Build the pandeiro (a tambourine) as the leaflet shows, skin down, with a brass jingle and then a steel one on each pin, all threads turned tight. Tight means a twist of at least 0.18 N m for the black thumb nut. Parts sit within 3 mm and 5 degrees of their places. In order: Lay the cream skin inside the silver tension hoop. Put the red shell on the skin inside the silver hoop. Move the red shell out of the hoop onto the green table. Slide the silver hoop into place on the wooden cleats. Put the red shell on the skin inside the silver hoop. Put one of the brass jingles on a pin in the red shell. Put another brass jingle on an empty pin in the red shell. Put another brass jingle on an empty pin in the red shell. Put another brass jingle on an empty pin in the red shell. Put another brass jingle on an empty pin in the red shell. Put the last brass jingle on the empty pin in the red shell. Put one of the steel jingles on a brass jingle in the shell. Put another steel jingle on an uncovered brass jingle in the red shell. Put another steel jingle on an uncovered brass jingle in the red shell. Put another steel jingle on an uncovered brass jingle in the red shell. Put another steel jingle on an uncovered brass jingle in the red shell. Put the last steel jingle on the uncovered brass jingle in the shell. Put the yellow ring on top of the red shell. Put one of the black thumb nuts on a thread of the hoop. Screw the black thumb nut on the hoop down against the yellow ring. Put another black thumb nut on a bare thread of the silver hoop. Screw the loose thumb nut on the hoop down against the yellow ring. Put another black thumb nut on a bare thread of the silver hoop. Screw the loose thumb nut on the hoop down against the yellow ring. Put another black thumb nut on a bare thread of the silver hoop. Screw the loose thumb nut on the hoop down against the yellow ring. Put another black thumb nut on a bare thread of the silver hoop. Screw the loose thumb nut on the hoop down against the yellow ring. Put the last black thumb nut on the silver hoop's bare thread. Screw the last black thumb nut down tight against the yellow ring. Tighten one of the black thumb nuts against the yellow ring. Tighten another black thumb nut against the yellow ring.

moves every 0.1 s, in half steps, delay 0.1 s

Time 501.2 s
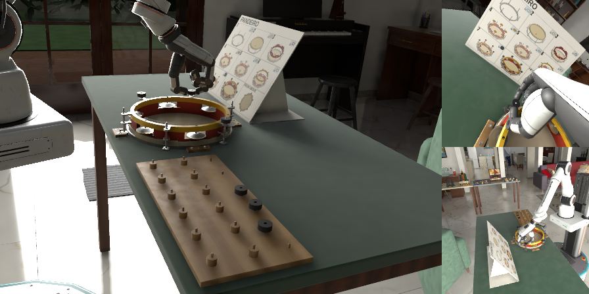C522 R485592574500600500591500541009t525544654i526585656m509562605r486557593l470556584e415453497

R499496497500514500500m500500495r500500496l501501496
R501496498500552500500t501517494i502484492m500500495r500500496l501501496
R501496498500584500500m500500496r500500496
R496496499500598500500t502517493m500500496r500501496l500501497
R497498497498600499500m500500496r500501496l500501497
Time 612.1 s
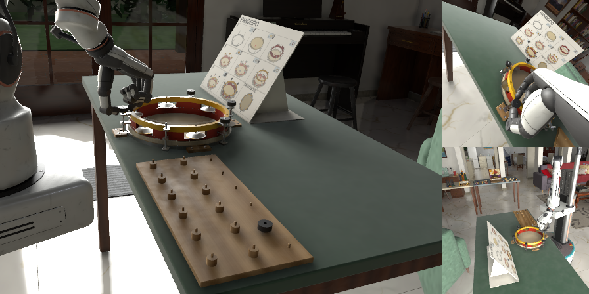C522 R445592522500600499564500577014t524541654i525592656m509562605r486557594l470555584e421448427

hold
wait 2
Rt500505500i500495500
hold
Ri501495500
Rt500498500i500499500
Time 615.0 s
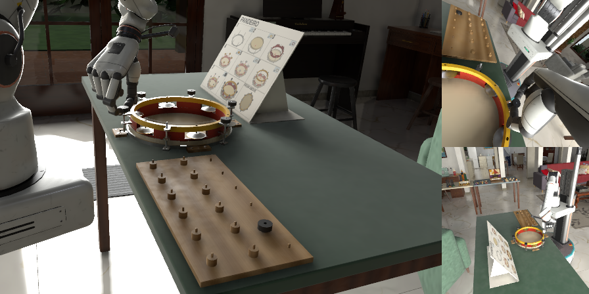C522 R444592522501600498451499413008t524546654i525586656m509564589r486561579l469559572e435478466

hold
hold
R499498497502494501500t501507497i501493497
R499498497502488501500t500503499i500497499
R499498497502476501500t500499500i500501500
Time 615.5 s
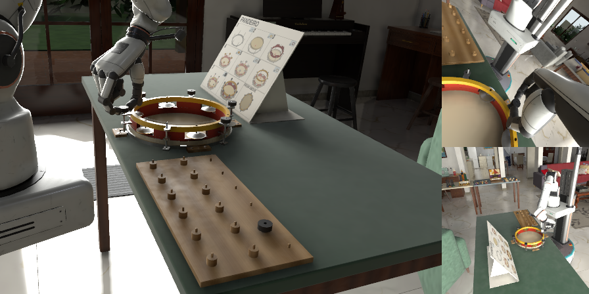C522 R443592522500600499444499417008t525545654i525586656m509564589r486561579l469559572e435477466

R499498496500460500500
R499498496501432498500t500498500i500502500
R499500496501406498500t500498500i500502500
R500498494499394497500t499497500i499503500
R502498494499392497500t499497500
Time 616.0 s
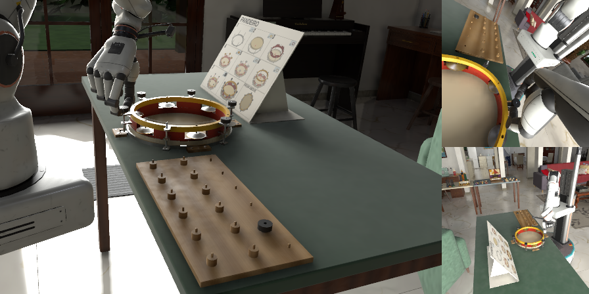C522 R443592522499600500502500400013t525543654i525589657m509564589r486561579l469559572e425475465

R501498496499392497500
R501496496501394498500t500501500i500501500m500498507r500498506l501498505
R503496497501392498500t500501500m500499508r500498505l500498504
R503496497501392496500m500499508r500497510l501497508
R501498498501392496500m499500509
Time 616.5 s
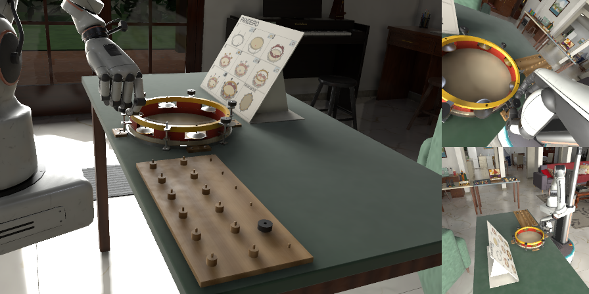C522 R444592521499600499587501450014t524542654i524591657m509562596r486559584l469557576e416461451

R503496499501394498500m499499508r500500505l500500504
R503496499503392499500r500500503l501500502
R504498501503394499500r500500503l501500503
R503498499503396499500l501500502
R501496498502404501500l500500502
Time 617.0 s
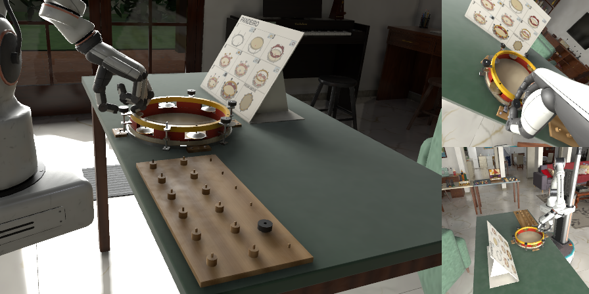C522 R445592522500600499588500548014t524541654i525592657m508561604r486557592l470556583e419449431

R497498495502436501500
hold
Rm500501501r500500501
hold
R503498499500500500500t500502500i500497500
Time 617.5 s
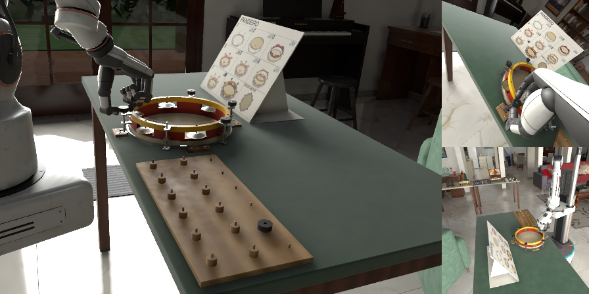C522 R445592522500600499564500577014t524541654i525592657m509562605r486557594l469556584e421448427

Rt500505500i500495500m500500501
R501498498i501495500
Rt500499500i501494500
Ri500499499
Rt500502499i500497498m500500499r500500499l501500499
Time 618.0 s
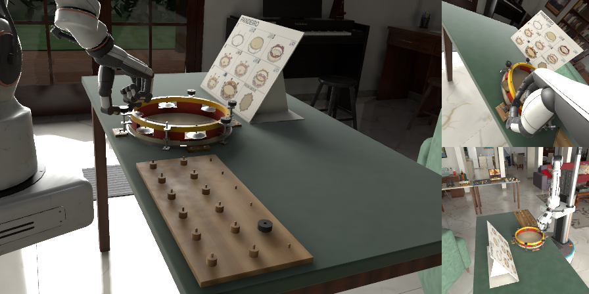C522 R445592522500600499564500577011t524542655i525588657m509562605r486557594l469556584e421448427

Rt501506498i501494497m500499495r500500496l501501496
Rt500504499i500496498
R501498498502504501500t500504499i500495498m500500495r500500496l501501496
R501498498502538501500m500500495r500500496l501501497
R501498496500578500500r500500496l500501497
R499498496498596499500i501496498m500500496r500501496l500501497
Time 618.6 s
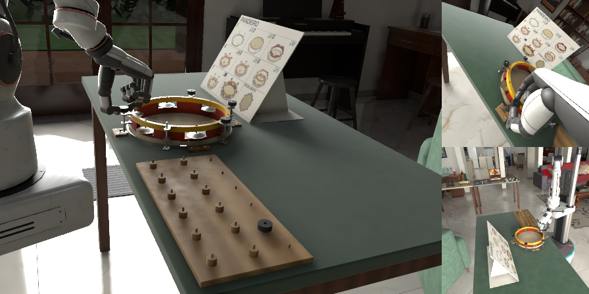C522 R445592522500600500578500563009t524544655i525586656m509561598r486558588l470557579e419449431

R497498495498600499500t501506498i501495498m500500496r500501496l500501497
R497498497498602499500t501507497m500500496r500501496l500501497
R497498497497602501500t501508497i501494497m500501496r499501496l500501497
R496498499499602502500t501509497i501493497r499501497l500501497
R496498499499600502500i501492496m500502498r499501497
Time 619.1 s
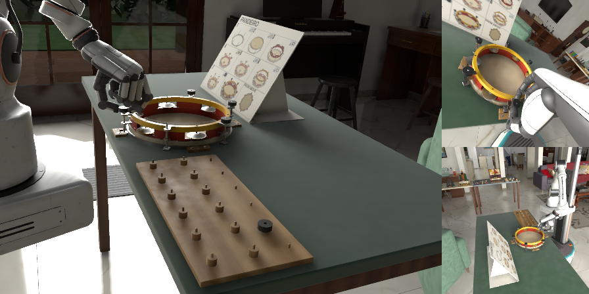C522 R445591521500600501596500472008t524544654i525586657m509562592r486559582l469559574e416460450

R496498501497598501500m500502498r500502498
R497498501497600501500t501508496
R497498501499600502500r500502499
R497498501499600502500
R499498502501600503500
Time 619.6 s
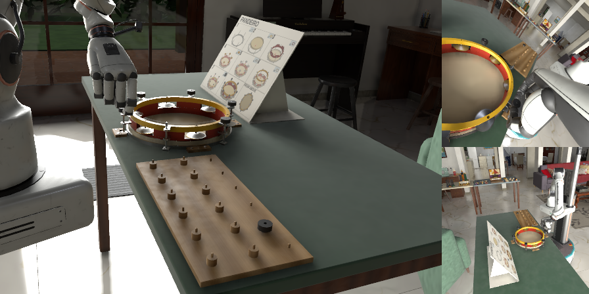C522 R444592522502600500532499405009t525545654i525586657m509564589r486561579l469559572e423474465

R499498502501600503500
R500496500501600503500
R501496503501596503500
R502496501501562503500
hold
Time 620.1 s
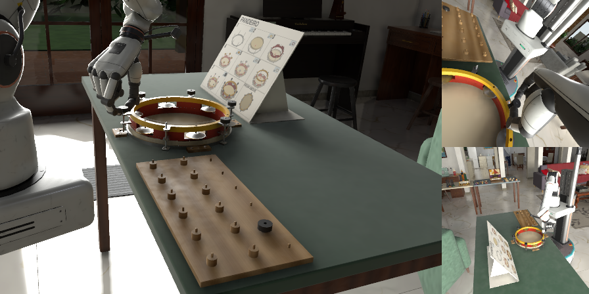C522 R444592522501600498445499417009t525545654i525586656m509564589r486561579l469559572e435478466

hold
Rt500507498
Rt500506498i501493497
R500496500502496501500t500502499i500497499
R500498500502490501500t500499500i500501500
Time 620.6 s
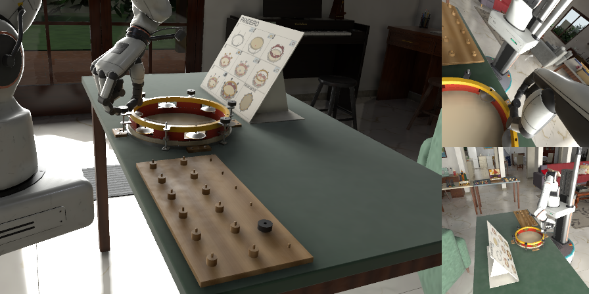C522 R444592522500600499442499418009t525545654i525586656m509564589r486561579l469559572e436477465

R501498498500478500500
R499498497500462500500t500498500i500501500
R499498496500434500500t500497500i500502500
R500498494501408498500
R499498496501396498500t500499500i500502499
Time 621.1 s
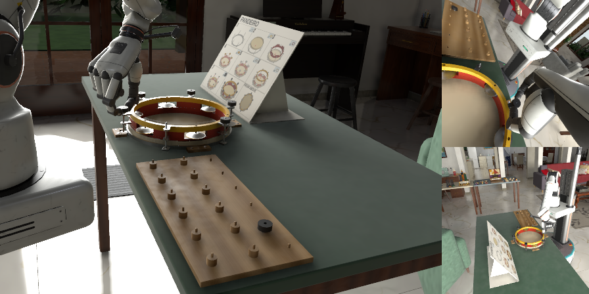C522 R444592522499600500480500402013t525542654i525590657m509564589r486561579l469559572e429476466

R499498496499392497500i500502499m500499503r500499502l500499502
R502498494499392496500m500499508r500498506l501497504
R501498496499392496500m500499508r500498505l501497508
R501496496501394498500m500500509r500498509l500499505
R501496496501392498500m500499508r500500505l500499503
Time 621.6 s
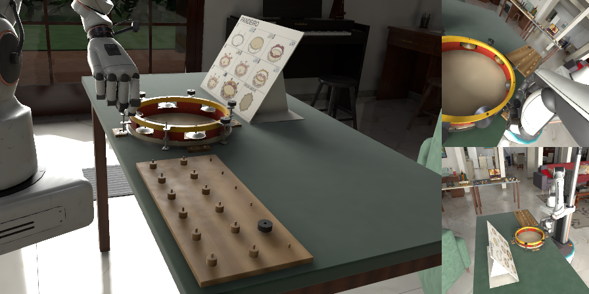C522 R444592522499600500573500432014t525542654i525592656m509563597r486559585l469556578e417464455

R503496497501394496500r500501505l501500502
R503498499501392496500m500500503r500500503l501500502
R503498499501394498500l501500502
R503498499502394501500m500500501l500500502
R503498499502396501500t499501500r500499501l500500502
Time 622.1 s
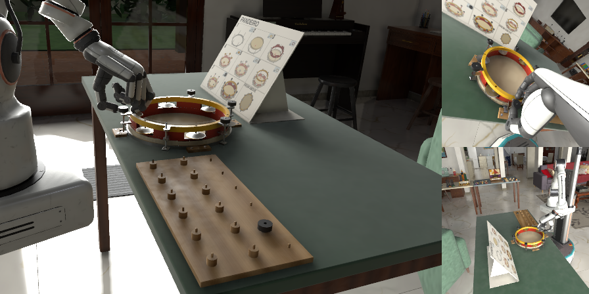C522 R445592522500600499596500527015t525541654i525592656m509562604r486558592l470556582e418451435

R501498496503400499500l500500502
R497498495502432501500
R498498493
hold
R501498496502500501500
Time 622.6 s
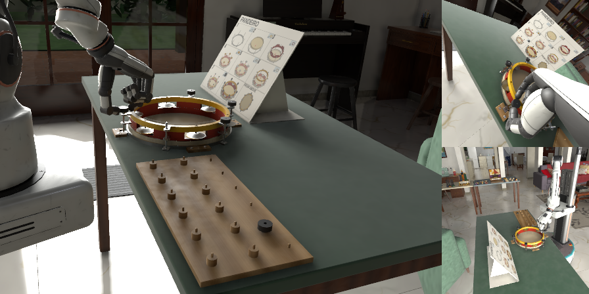C522 R445592522500600499564501577014t524542654i525592656m509562605r486557593l469556584e421448427

Rr500500501
hold
Rt500501500i500499500m500500501l501499501
Rt500504500i500496500
hold
Rt500499500i500496500
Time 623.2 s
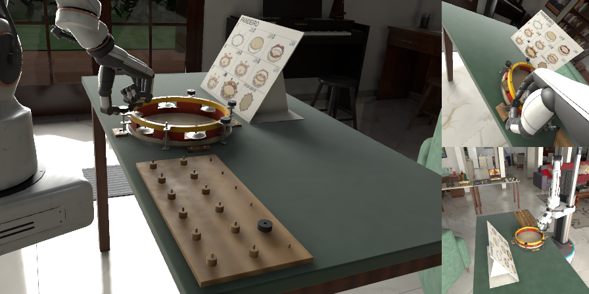C522 R445592521500600499564501577011t524543655i525590656m509561605r486557594l470555585e421448427

Ri500496500
Rt500499500i500499500
Rt501504498i501497498m500500498r500500498l500501498
Rt501508497i501494497m500499495r500500496l501500496
R501498498500504500500t501509497i501493497l501501496
R502498501500534500500i501493497m500500495r500500496l501501496
R502498501502574501500t500509497i501492497m500500495r499500496l501501496
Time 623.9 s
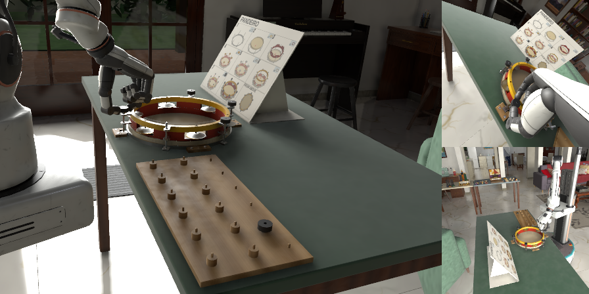C522 R445592522500600499567501574008t524544654i525586656m509561601r486557590l470556581e421448428

R498498499500596500500t501509497r499500496
R497498497498600499500m500500496r500501496l500501497
R497498497498602499500i501494498m500500496r500501496l500501497
R496498499498602499500
R496498499497600501500m500501496r500501496l500501497
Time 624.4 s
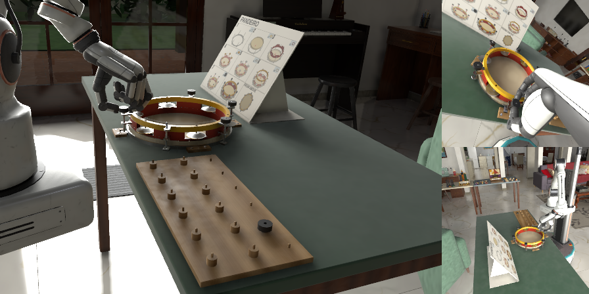C522 R445592521501600501600500493008t523544654i525585656m509561594r486558584l470558576e415457445

R496500499497600501500t503511497i501492497l500501497
R497500501497602501500
R497498501499600502500m500502498r499502498l500501499
R499500502499600502500
R499500502499600502500
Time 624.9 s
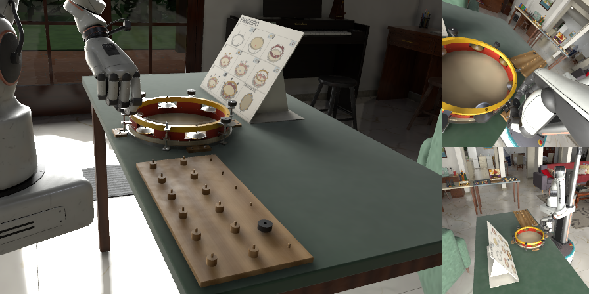C522 R444591522502600500551499414008t523545655i525586657m509563590r486559580l469559572e421471462

R499500502501600503500
R500500500501602504500
R500500500501600504500
R502500501501598503500
R502498501501566503500
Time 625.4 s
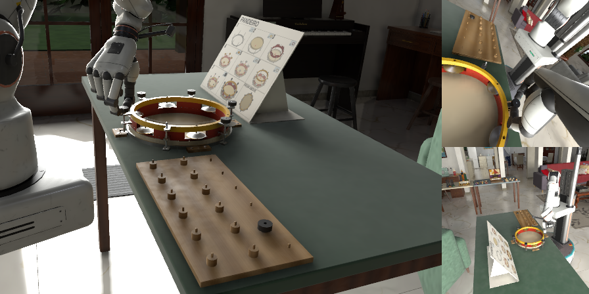C522 R444592522502600499460500408008t523546655i525586656m509564589r486560580l469560572e434478466

R500498500501526503500
hold
hold
R501498498502496501500t502508497i501493497r500501500
R501500498502490501500t501503499i501497499
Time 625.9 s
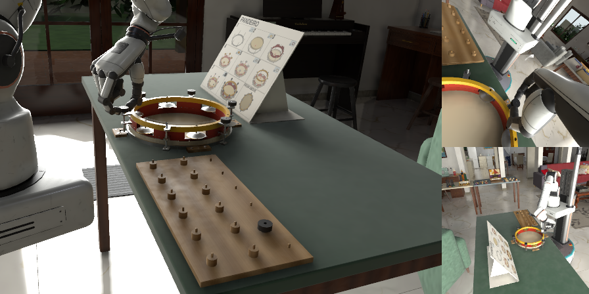C522 R444592522501600499442499418008t524546655i525586656m509564589r486560580l469560572e436477465

R501500496500476500500t500499500i500499500r500499500
R499500496500458500500i500501500r500499500
R499500496500432500500t500498500i500501500
R501500496500406500500t500498500i500502500
R499500496501394498500t500497500i500502500
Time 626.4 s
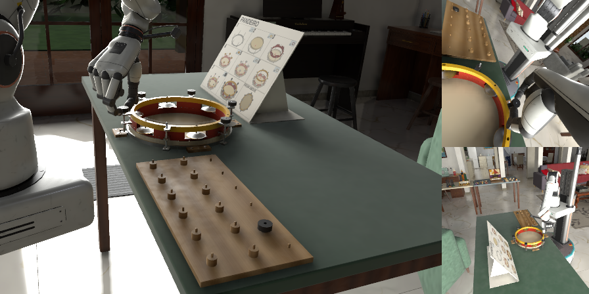C522 R444592522499600500481500402012t524543655i525589657m509564589r486559580l469560572e429476466

R500498494499392497500i500502499
R502496494499392496500t500499500i499502500m500499503r500499502l500499502
R501496496501392496500m500499508r500499505l501497504
R501496496501392498500i500501500m500499508r500499505l501497508
R503496497499394497500m500500509r500499509l500499505
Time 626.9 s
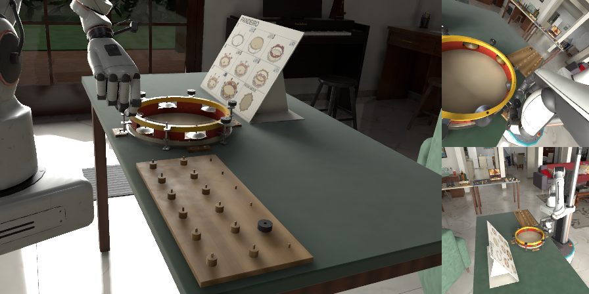C522 R444592521499600500575501434015t524541655i524591657m509563594r486558583l469557575e417464455

R501496498501394496500m500500508l500499503
R503496499503392497500m500499507r500499506l501500502
R503496499503392499500m500500503l501500502
R503496499501392498500m500500502r500500503l501500502
R501496498503396499500l500500502
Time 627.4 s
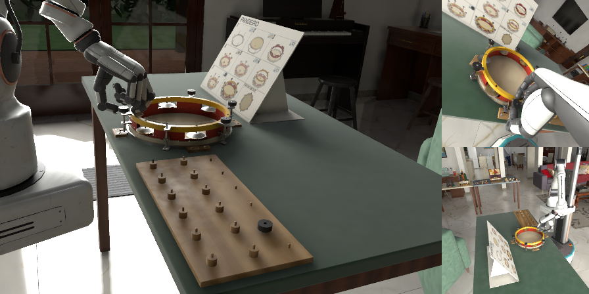C522 R445592522500600499595500530015t524541655i525592656m509562604r486557592l469556581e418451435

R501498498502404501500l500500502
R499498496502438501500t500501499l500500502
R497498495502476501500
Rl501499501
hold
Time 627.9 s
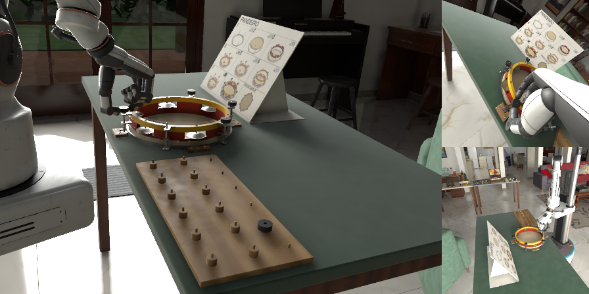C522 R445592522500600499563500577014t524541654i525592656m509562605r486557594l469556584e421448427

Rt500502500i500498500
Rt500504500i500495500
hold
Rt500503500i500495500
Rt500498500i500495500
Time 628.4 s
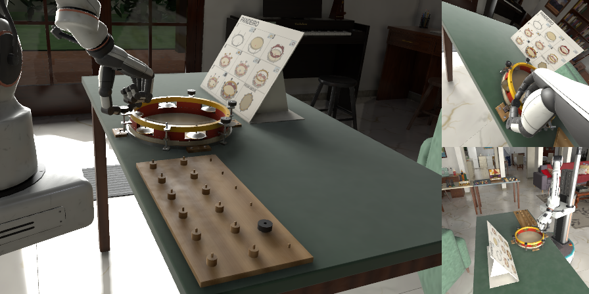C522 R445592522500600500564500577009t524543655i525586657m509562605r486557594l470555584e421448427

Rt500499499i500499499
Rt501503498i501496497m500500498r500500497l500501498
Rt501507497i501493496m500499495r500500496l501500496
R501498498500504500500t501508498r500500496l501501496
R501498498500538500500t501508498i502492497m500500495r500500496l501501496
R501498498502578501500m500500495r500500496l501501496
R499498497500598500500t501509497r500500496
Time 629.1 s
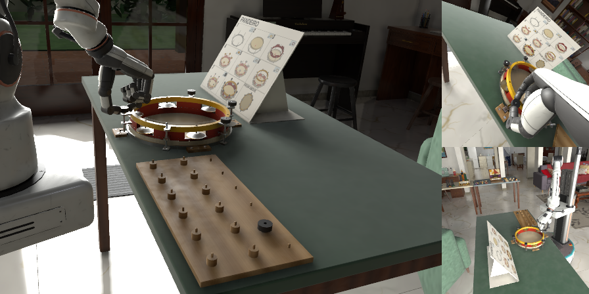C522 R445592522500600500578500563007t524545654i526585656m509562599r486557589l470557579e419449431

R497498497498602499500i501493497m500500496r500501496l500501497
R497498497498600499500m500500496r499501496l500501497
R497498497497600501500
R496500499497600501500m500501496r499501496l500501497
R498500499497600501500
